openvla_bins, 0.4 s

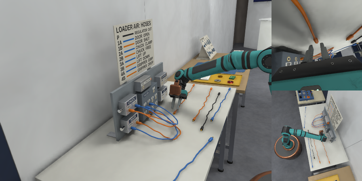R 254 110 1351, -28 91 -31, 88 11 -47, 24. Camera 650, -8 -93 -36

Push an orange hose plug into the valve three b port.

129 140 132 128 128 128 57
